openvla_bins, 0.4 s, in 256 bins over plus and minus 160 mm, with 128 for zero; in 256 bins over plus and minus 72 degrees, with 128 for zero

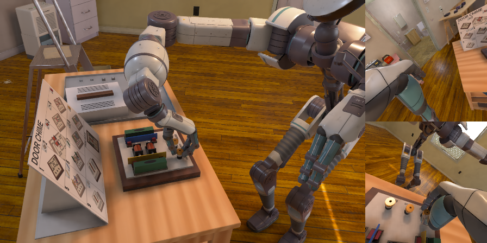R -11 96 1030, -5 82 58, 100 0 8, 12, tips 22 42 153, 34 74 154, 9 76 154. L 304 89 663, -5 82 57, 72 -37 59, 119, tips 22 14 152, 30 -130 154, 6 -130 154. Base. Camera 732, 5 -82 -57

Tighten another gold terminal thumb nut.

128 130 129 125 170 158 0 129 133 124 127 125 127 128 125 126 128 128 128 128 128 128 255 128 128 128 128 128 128 128 128 128 128 128 128
